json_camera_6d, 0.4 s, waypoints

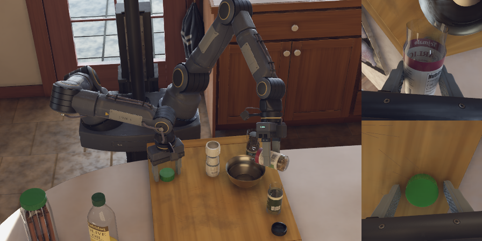R -45 176 1874, 3 80 60, -91 27 -32, 69. L 277 127 1730, 1 100 -1, 58 1 81, 49. Camera 1303, -2 -80 -60
{"right": {"position": [-0.045, 0.176, 1.874], "rotation": [0.420, 0.538, -0.731, -0.907, 0.272, -0.322], "gripper": 0.069}, "left": {"position": [0.277, 0.127, 1.730], "rotation": [-0.814, 0.012, 0.580, 0.580, 0.007, 0.814], "gripper": 0.049}}

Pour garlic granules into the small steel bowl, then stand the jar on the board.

{"right": {"position": [-0.047, 0.136, 1.844], "rotation": [0.420, 0.534, -0.734, -0.907, 0.272, -0.321], "gripper": 0.069}, "left": {"position": [0.280, 0.128, 1.731], "rotation": [-0.806, 0.024, 0.592, 0.592, -0.004, 0.806], "gripper": 0.039}}
